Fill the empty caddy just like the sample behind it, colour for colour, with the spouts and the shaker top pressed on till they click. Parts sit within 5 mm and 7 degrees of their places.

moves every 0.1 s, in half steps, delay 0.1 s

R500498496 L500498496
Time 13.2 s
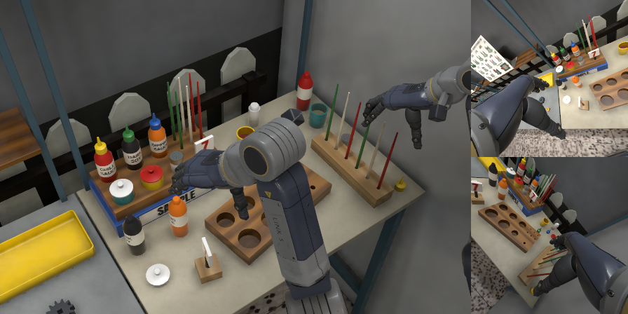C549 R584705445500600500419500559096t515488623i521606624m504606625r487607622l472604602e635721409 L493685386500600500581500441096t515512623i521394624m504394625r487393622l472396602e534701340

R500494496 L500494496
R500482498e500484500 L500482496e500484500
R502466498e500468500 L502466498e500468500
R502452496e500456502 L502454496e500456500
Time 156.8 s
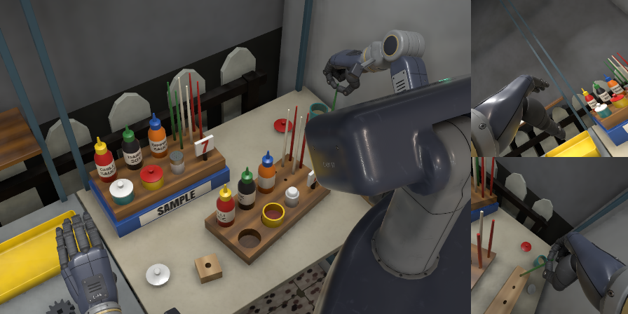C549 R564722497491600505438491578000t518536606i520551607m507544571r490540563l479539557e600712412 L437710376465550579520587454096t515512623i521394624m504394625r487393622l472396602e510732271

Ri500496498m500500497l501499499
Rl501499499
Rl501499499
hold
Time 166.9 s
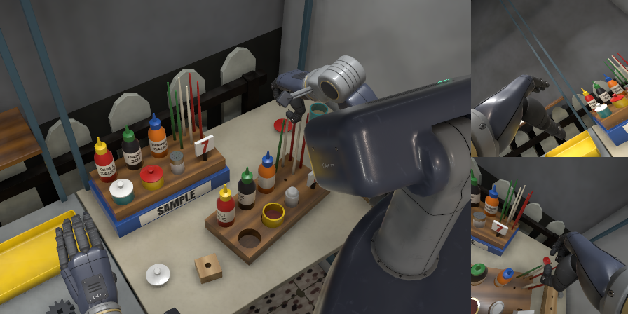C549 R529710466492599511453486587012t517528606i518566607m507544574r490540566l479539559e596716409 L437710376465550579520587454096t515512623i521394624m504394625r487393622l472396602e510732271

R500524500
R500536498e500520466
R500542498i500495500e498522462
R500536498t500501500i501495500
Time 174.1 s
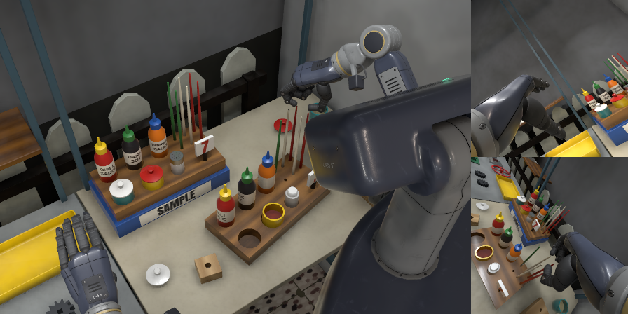C549 R539711468488599498404489526012t517528606i517566608m507543574r490540566l479539560e603708413 L437710376465550579520587454096t515512623i521394624m504394625r487393622l472396602e510732271

R494534494500500498500
R496542494500500498500i500495500
R500538496t500501500
R500526496t500501500i500496500
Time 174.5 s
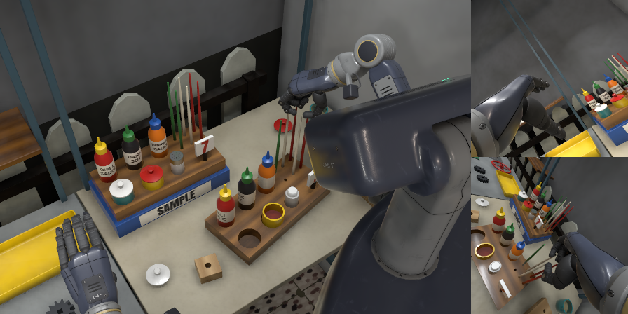C549 R538719468490599498404491527003t517533606i518559608m507543574r490540566l479539560e601713410 L437710376465550579520587454096t515512623i521394624m504394625r487393622l472396602e510732271

R500514498t500503500i500495500
Rt500504500
Ri500495500
R502498496t500503500i500496500
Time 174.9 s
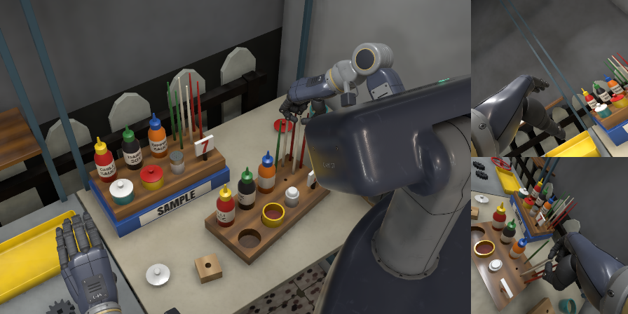C549 R538722468490599498404491527000t517536606i519554608m507543574r490540566l479539560e601713409 L437710376465550579520587454096t515512623i521394624m504394625r487393622l472396602e510732271

Rt500503500
Rt500500499i500499499
Rt501502497i501497497m499500498r500501498l500500498
Rt501504497i501496497m500500497r500500497
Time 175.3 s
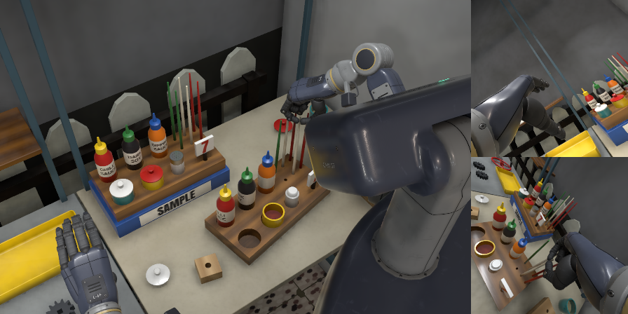C549 R538722468490599498404491527000t517537607i519553608m507543574r490540566l479539560e601714409 L437710376465550579520587454096t515512623i521394624m504394625r487393622l472396602e510732271

Rm500500497l501500497
Ri501495498m500500497r500500497
Rm500500497
Rt501505498l501499499
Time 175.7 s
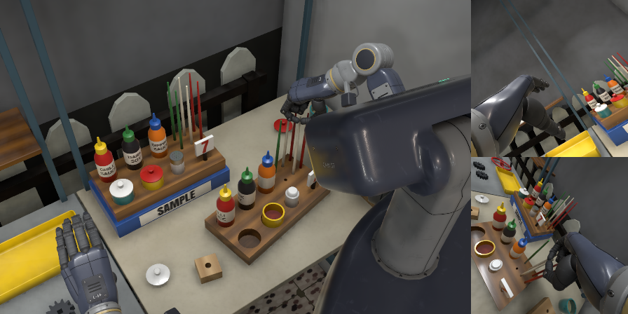C549 R538722468490599498404491527000t518537606i520552608m507543570r490540562l479540557e601714409 L437710376465550579520587454096t515512623i521394624m504394625r487393622l472396602e510732271

Ri500497498m500500499
Rl501499499
hold
Ri501496498l501499499
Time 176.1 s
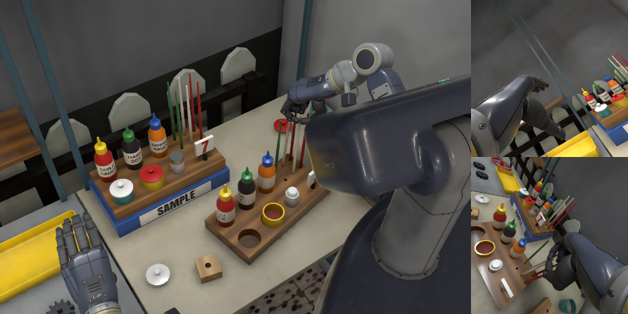C549 R538722468490599498404491527000t518537606i519552608m507543568r491540561l480539556e601714409 L437710376465550579520587454096t515512623i521394624m504394625r487393622l472396602e510732271

hold
hold
Ri501497499l499500499
hold
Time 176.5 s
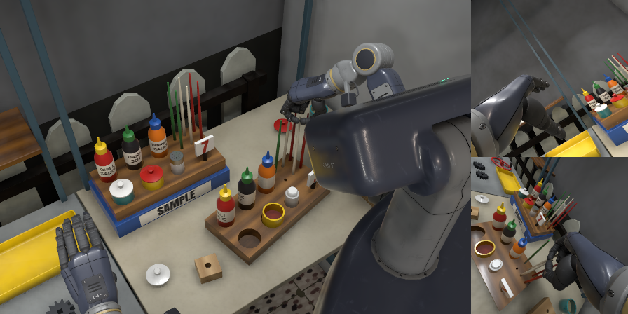C549 R538722468490599498404491527000t518537606i520552608m507543568r491540561l480538555e601714409 L437710376465550579520587454096t515512623i521394624m504394625r487393622l472396602e510732271

Ri500497498
hold
hold
R500500494502500500500t500501500i500498499m500500505r500500504l500501505
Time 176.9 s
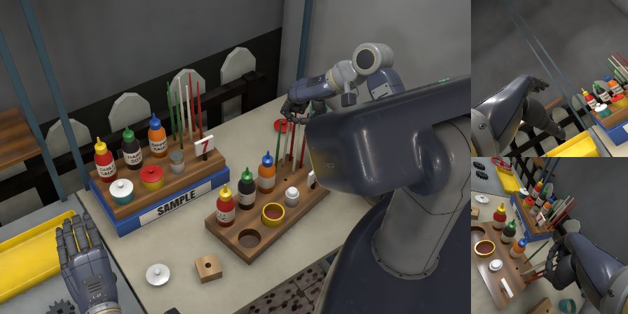C549 R538722468490599498404491527000t518538606i519552608m506543568r490540561l479538554e601714409 L437710376465550579520587454096t515512623i521394624m504394625r487393622l472396602e510732271

R500500492504500500500m500500504r500500503l500501504
R499500490504500500500
R499500490504500500500m500501500l500501500
R500500492
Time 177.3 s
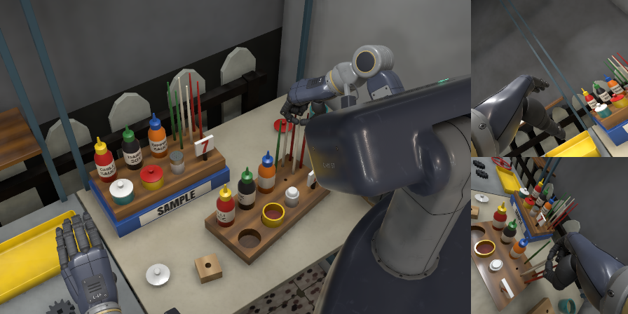C549 R537722467490599500404490526000t518537606i519552608m507543572r490540564l479539558e601715407 L437710376465550579520587454096t515512623i521394624m504394625r487393622l472396602e510732271

R498500492502500500500
R498500492504500500500
R500500492e506500496
hold
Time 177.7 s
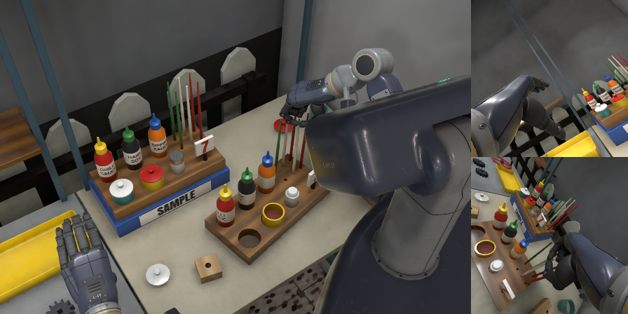C549 R537722465490599503404490526000t518537606i519552608m507544572r490540564l478539558e601715406 L437710376465550579520587454096t515512623i521394624m504394625r487393622l472396602e510732271

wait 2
Rt500501500i500499500
Rt501500500i500499500
Rt500498500i500502500
Rt500497500i500503500
Rt500496500i500505500
Rt500492502i499510500m500500501
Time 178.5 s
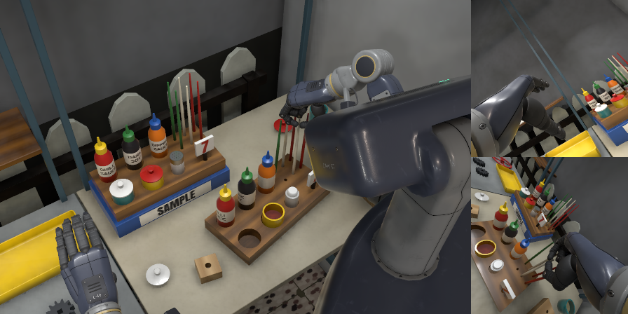C549 R537722465490599503404490526000t518535606i519554608m507544572r490540564l478539558e601715406 L437710376465550579520587454096t515512623i521394624m504394625r487393622l472396602e510732271

R502500496t499492501i498511500m500500502r500500501l500500501
Rt499495501
Rt500499499m500500502r500500502
R500500498t500500499m499499502l501500501
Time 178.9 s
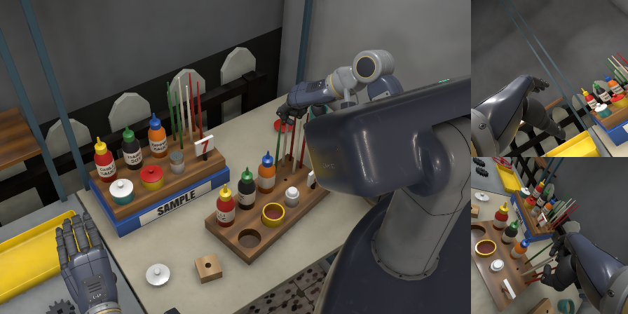C549 R537722465490599503404490526012t517528607i517566608m507544574r490540565l478539559e601716405 L437710376465550579520587454096t515512623i521394624m504394625r487393622l472396602e510732271

hold
R500498498
R500488498
R500472498
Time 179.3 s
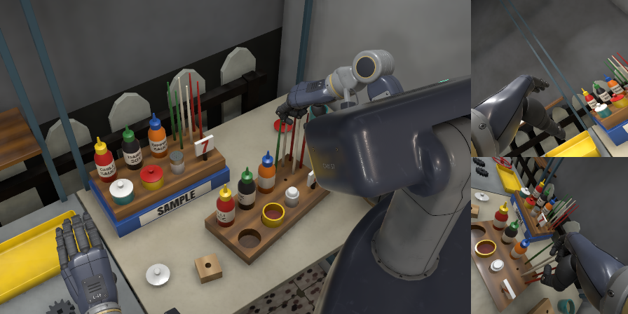C549 R537722465490599503404490526012t517528606i517566608m506543575r490540566l479539559e602715406 L437710376465550579520587454096t515512623i521394624m504394625r487393622l472396602e510732271

R502456498m500501499
R504444498500502498500
R512444499500508500500
R526450502500520500500
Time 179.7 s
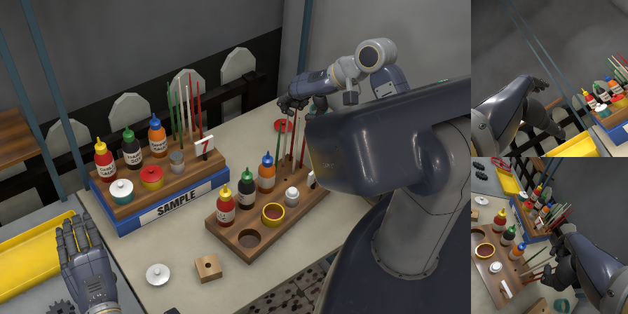C549 R538712465491600503404490527012t517528606i517566608m506544574r490540566l479539559e603710411 L437710376465550579520587454096t515512623i521394624m504394625r487393622l472396602e510732271

R548460505498528500500
R571468510498532500500e529490482
R589478511498532502500e520502475
R599486512498532500500e503516476
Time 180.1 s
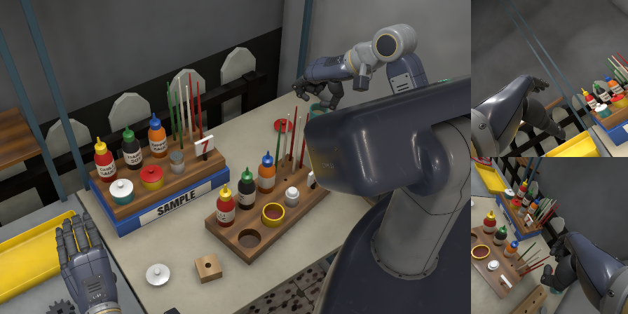C549 R550704468491600504412490547012t517528606i517566608m506544574r490540566l479539559e608709408 L437710376465550579520587454096t515512623i521394624m504394625r487393622l472396602e510732271

R599498512498532500500e487526479
R597508514498534500500e477528481
R587516513498532500500e477528483
R571522510498530498500e473526488
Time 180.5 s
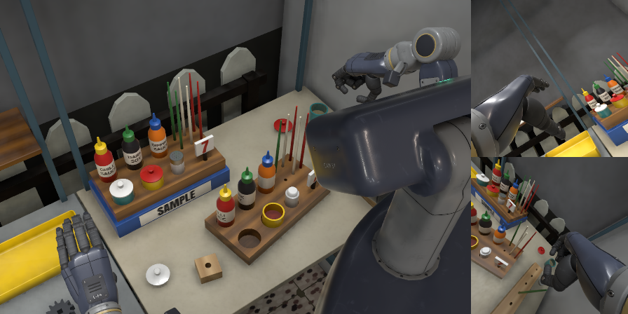C549 R571705471490599505427490568012t517528606i517566608m506544574r490540566l479539559e604715404 L437710376465550579520587454096t515512623i521394624m504394625r487393622l472396602e510732271

R551524507500524498500e469524490
R526524502500514498500e473520492
R510520499e484514493
hold
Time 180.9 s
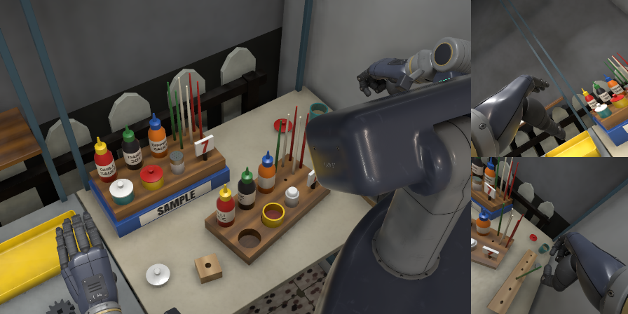C549 R580710473491600505438491578012t517528606i517566608m506544574r490540566l479539559e599719402 L437710376465550579520587454096t515512623i521394624m504394625r487393622l472396602e510732271

hold
hold
hold
R500498496
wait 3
R500508496500502502500t500504500i500495500
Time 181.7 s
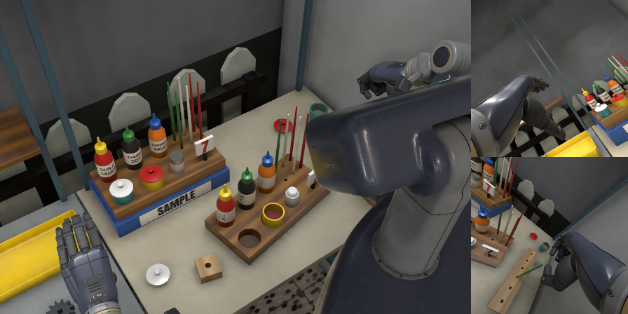C549 R580711473492600505437491578012t517528606i517566608m506544574r490540566l479539559e599719402 L437710376465550579520587454096t515512623i521394624m504394625r487393622l472396602e510732271

R500522496t500505500e479514491
R500534498i501494499e469520490
R500540498i501494499e471520484
R502536498i501494500e477516483
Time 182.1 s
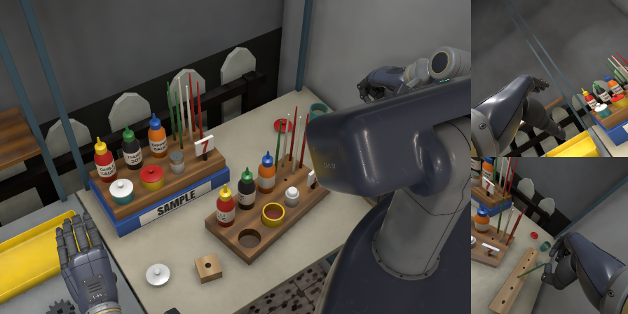C549 R580716473491599505438491578005t517532606i518561608m506544574r490540566l479539559e594723399 L437710376465550579520587454096t515512623i521394624m504394625r487393622l472396602e510732271

R502526496t500501500i500495500e481512489
R500514496t500502500i500495500
Rt500503500i500494500
Rt500504500
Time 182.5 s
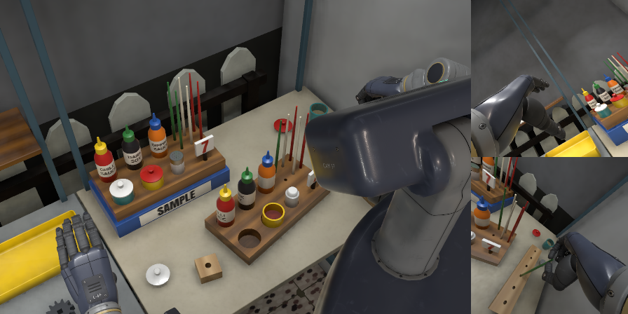C549 R580722473491599505438491578000t517534607i519556608m506544574r490540566l479539559e591725397 L437710376465550579520587454096t515512623i521394624m504394625r487393622l472396602e510732271

Rt500504500
Rt500504500i500498499
Rt501500499i501497498r500500499
Rt501502497i501494496m500500497r500500497l500500498
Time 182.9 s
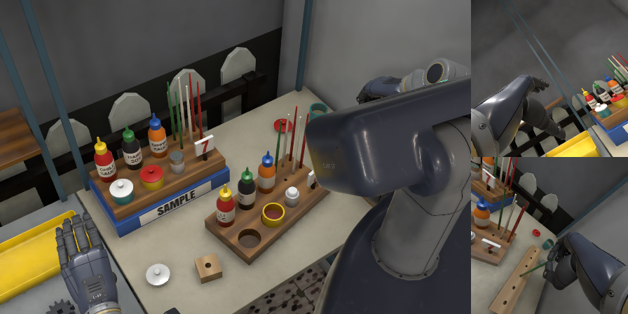C549 R580722473491599505438491578000t517537607i519553609m506544574r490540566l479539559e591725397 L437710376465550579520587454096t515512623i521394624m504394625r487393622l472396602e510732271

hold
Rt500505498i501494497m500500497r500500497l501500497
Rt500505498m500500497r500500497
hold
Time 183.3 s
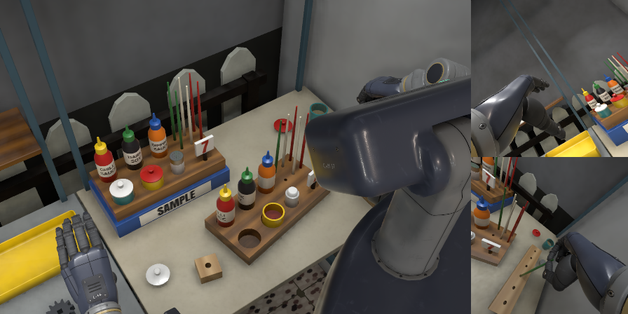C549 R580722473491599505438491578000t518536606i519551608m506544571r491540563l479539557e591725397 L437710376465550579520587454096t515512623i521394624m504394625r487393622l472396602e510732271

Rl501499499
Rl501499499
hold
Rl501499499
Rl501500499
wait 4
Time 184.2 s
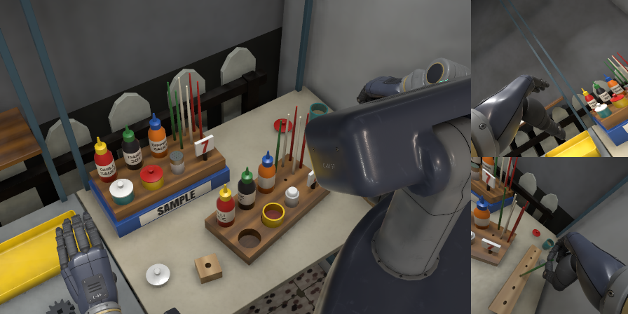C549 R580722473491599505438491578000t518536606i519551608m506544569r491540561l480539555e591725397 L437710376465550579520587454096t515512623i521394624m504394625r487393622l472396602e510732271

R502480498
R502460498
R502450498
R502448498500498500500
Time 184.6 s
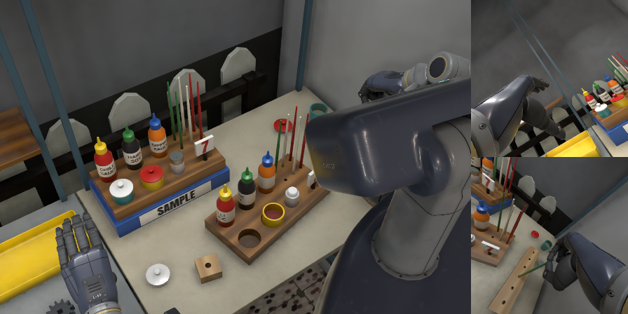C549 R580714473491600505438491578000t518536606i519551608m506544569r491540561l480539555e593722401 L437710376465550579520587454096t515512623i521394624m504394625r487393622l472396602e510732271

R495450488500492500500
R489452479500486500500
R480448465500476500500
R471442456500468500500e524472525
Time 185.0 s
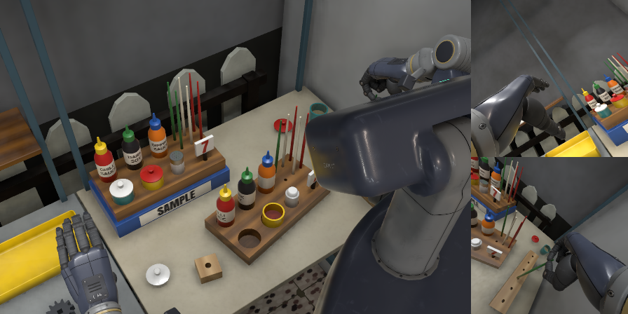C549 R578704469491600504430491571000t517536606i519551608m506544569r491540561l480539555e597717407 L437710376465550579520587454096t515512623i521394624m504394625r487393622l472396602e510732271

R461440452502464500500e541464516
R455444453502462500500e551460511
R447452453500462500500e539462516
R439458460500462502500e520466525
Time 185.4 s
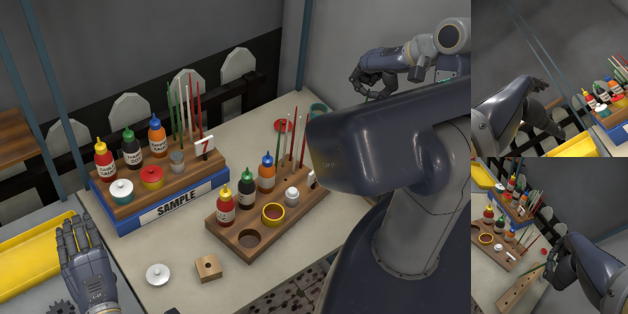C549 R568693459491600503413491549000t517536606i519551608m506544569r491540561l480539555e605709410 L438710376465550579520587454096t515512623i521394624m504394625r487393622l472396602e510732271

R428468472500462502500e506468530
R421478483500462502500e504468532
R417492493500462502500e498472532
R418506501502464502500e494476528
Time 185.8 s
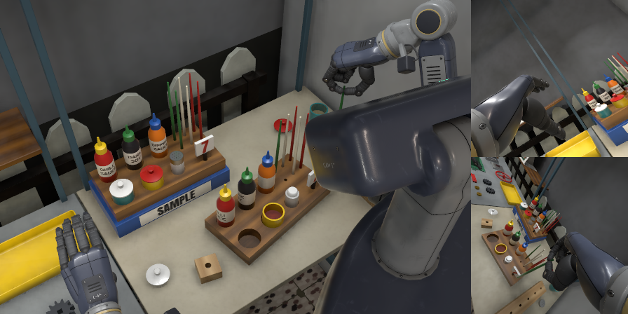C549 R551688456490600500403490522000t517536606i519551608m506544569r491540561l480539555e606702417 L437710376465550579520587454096t515512623i521394624m504394625r487393622l472396602e510732271

R422518509502464502500e488478529
R429530516502464500500e488480527
R441544518502464500500e481492519
R455552515502468502500e475506512
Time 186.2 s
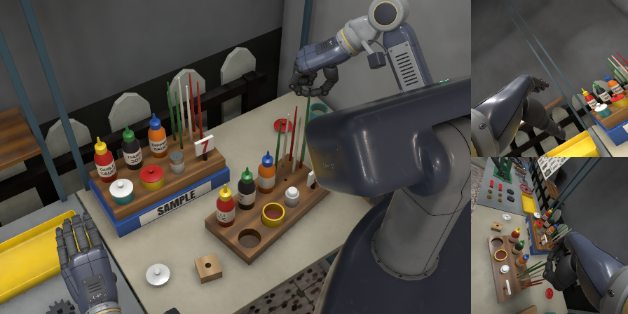C549 R536695459491600499401491495000t517536606i519551608m506544569r491540561l480539555e603698423 L437710376465550579520587454096t515512623i521394624m504394625r487393622l472396602e510732271

R474550508500480502500
R490540503500490502500
R498522498
R502506496502500500500
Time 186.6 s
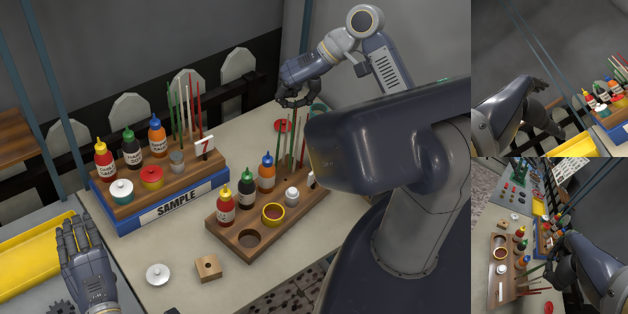C549 R532703461490599497402490484000t517536606i519551608m506544569r491540561l480539555e600702422 L437710376465550579520587454096t515512623i521394624m504394625r487393622l472396602e510732271

R502498496
hold
hold
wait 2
R498508498
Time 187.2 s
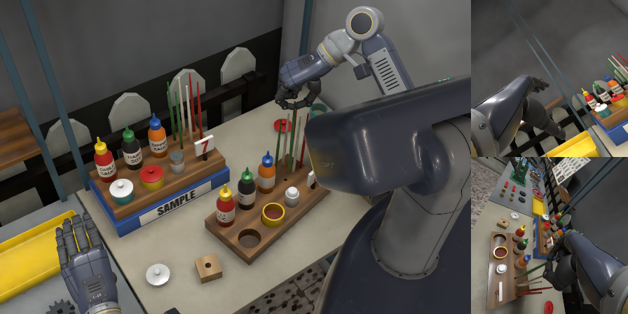C549 R532703460490599498402490485000t517536606i519551608m506544569r491540561l480539555e600702422 L437710376465550579520587454096t515512623i521394624m504394625r487393622l472396602e510732271

R496518498
R494530498
R496536500
R498534498
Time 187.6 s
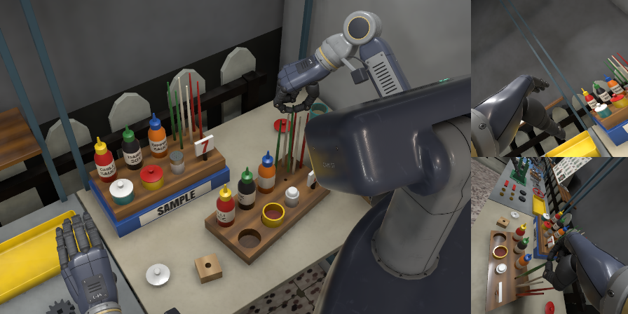C549 R531709461490599498402490485000t517536606i519551608m506544569r491540561l480539555e599705420 L437710376465550579520587454096t515512623i521394624m504394625r487393622l472396602e510732271

R500528498
R500524496
R500518496
R500510498
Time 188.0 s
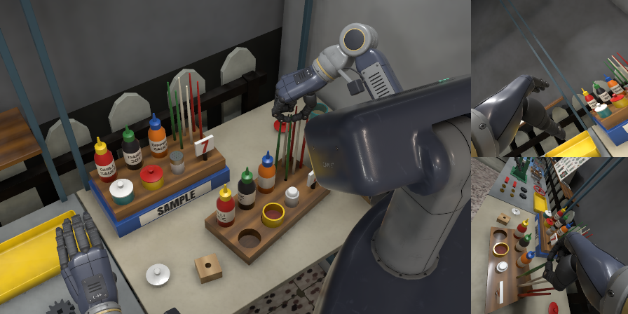C549 R531715461490599498402490485000t517536606i519551608m506544569r491540561l480539555e599708417 L437710376465550579520587454096t515512623i521394624m504394625r487393622l472396602e510732271

hold
hold
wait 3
R500496496
hold
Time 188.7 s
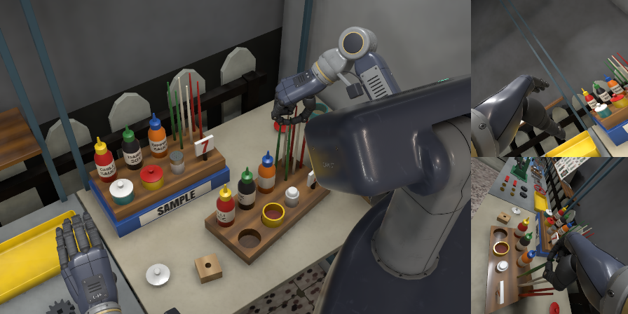C549 R531716461490599498402490485000t517536606i519551608m506544569r491540561l480539555e599708417 L437710376465550579520587454096t515512623i521394624m504394625r487393622l472396602e510732271

hold
hold
R502504496t500502500i500498499m500500505r499500504l499501504e506500496
R504510494502500502500m500500504e507504490
R506514494m500500502r499500502l499501503
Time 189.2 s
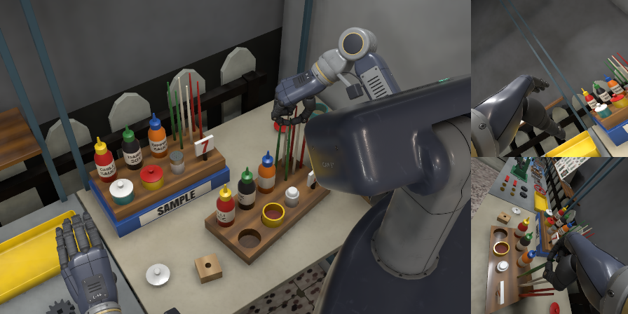C549 R531717461490599499402490485000t517536607i519551608m506543572r490540564l479539557e599708416 L437710376465550579520587454096t515512623i521394624m504394625r487393622l472396602e510732271

R506518494502500502500
R504516496
R502514498500500502500
R502510498
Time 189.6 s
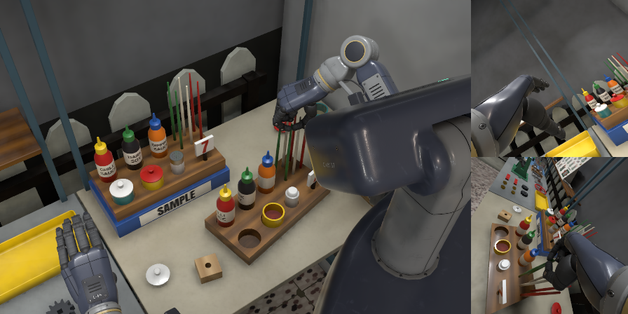C549 R532721460488599499402488484000t517536607i519551608m506543572r490540564l479540558e599711413 L437710376465550579520587454096t515512623i521394624m504394625r487393622l472396602e510732271

R502506498
hold
R500498496
hold
hold
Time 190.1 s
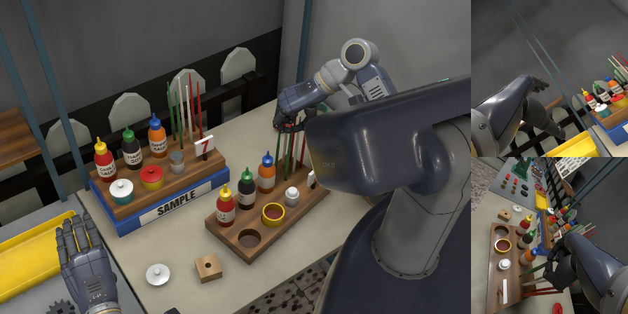C549 R532722460488599499402488484000t517536607i519551608m506543572r490540564l479540558e599711413 L437710376465550579520587454096t515512623i521394624m504394625r487393622l472396602e510732271

Rt500501499i500499499l500500499
Ri500499500l500500499
Rt500499500i500501500l500500501
Rt500498500i500502500l500500501
Rt500496500i499504500
Rt500495501i499505500
Rt500491501i498513500m500500501r500500501
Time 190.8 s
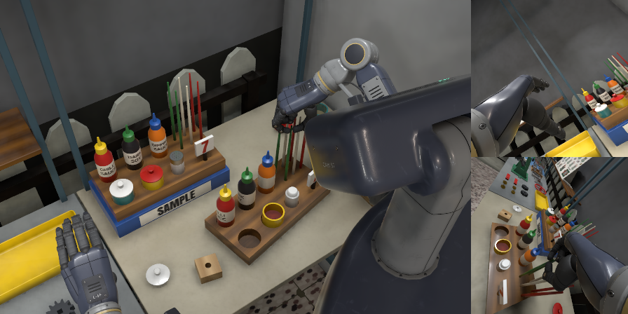C549 R532722460488599499402488484002t517532607i519555609m506543572r490540564l478539558e599711413 L437710376465550579520587454096t515512623i521394624m504394625r487393622l472396602e510732271

Rt500495500i499511499m500500502r500500502l501500501
Rt500498499
hold
Rm500500501
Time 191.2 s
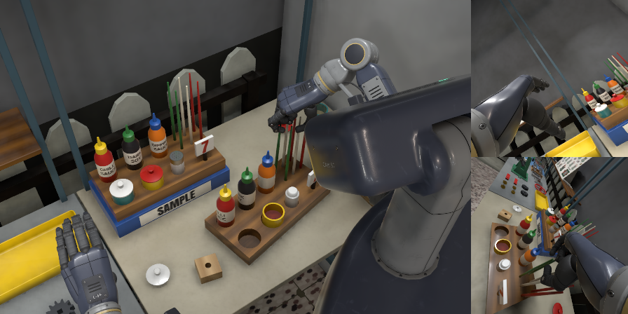C549 R532722460488599499402488484012t517528606i518566608m506543574r490540566l479539559e599711413 L437710376465550579520587454096t515512623i521394624m504394625r487393622l472396602e510732271

R502498498
R502494498
R502478498
R500464496
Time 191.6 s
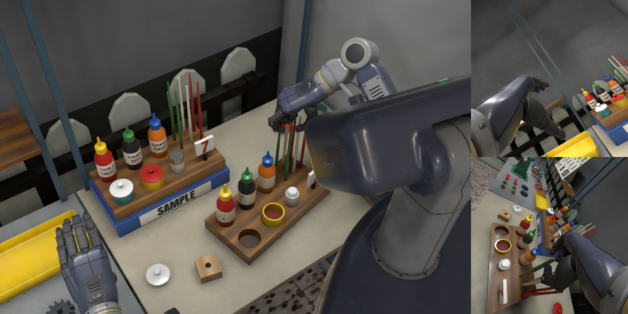C549 R532720460488599499402488484011t517528606i518566608m506543574r490540566l479539559e599711414 L437710376465550579520587454096t515512623i521394624m504394625r487393622l472396602e510732271

R500458496
R500462496
R500476498
hold
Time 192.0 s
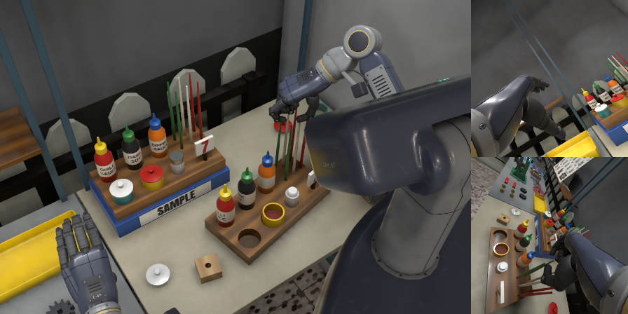C549 R532713460488599499402488484011t517528606i518566608m506543574r490540566l479539559e600708417 L437710376465550579520587454096t515512623i521394624m504394625r487393622l472396602e510732271

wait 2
Rt500499501i500501502m500500501
Rt501493509i499509511m499501512
Rt501479517i500522517m499513534
Rt500468516i505534514m499544547
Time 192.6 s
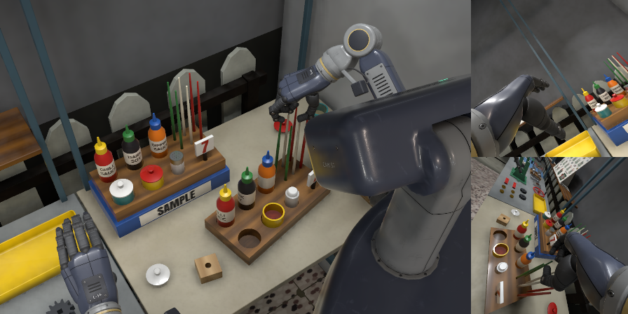C549 R532713460488599499402488484024t518521615i517576619m505544588r490540566l479539559e600708417 L437710376465550579520587454096t515512623i521394624m504394625r487393622l472396602e510732271

Rt499469508i504526506m500558538
Rt498479501m501544518
Rt498490498i503506498m501526502
Rt498496499i503504499m501511499
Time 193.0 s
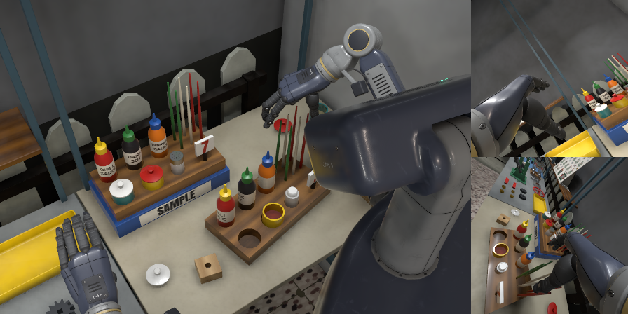C549 R532713460488599499402488484096t516489623i521603625m506599626r490540566l479539559e600708417 L437710376465550579520587454096t515512623i521394624m504394625r487393622l472396602e510732271

hold
hold
hold
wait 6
R502484508500506500500t500506501i500498500m500497500
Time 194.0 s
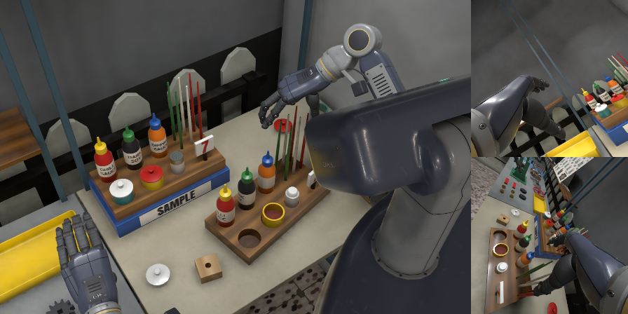C549 R532713460488599499402488484096t515488623i524606624m506606625r490540566l479539559e600708417 L437710376465550579520587454096t515512623i521394624m504394625r487393622l472396602e510732271

R501468522500514498500t500516501i500490501m500489500
R500460538500524498500t500516501i500486501m500487500
R501462552500530496500t500513500i500487500m500488500e504466530
R500478566498534496500t500513500i500488500m500488500e500468528
